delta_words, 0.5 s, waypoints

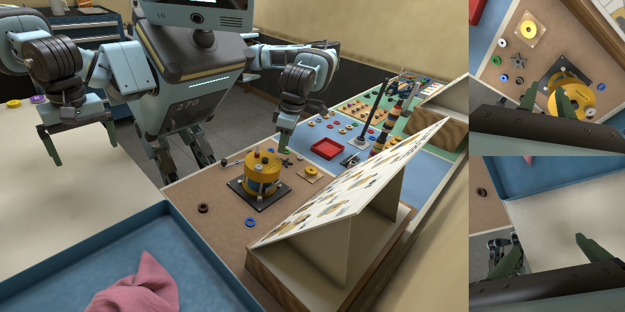R -319 366 475, 0 100 0, -75 0 -66, 110. L 178 437 639, 0 100 1, -39 1 -92, 35. Base. Camera 577, 4 61 79, 100 -6 0

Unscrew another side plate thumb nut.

R right 0 tipaway 0 L left 60 up 22 near 66 cw 60 B499500500
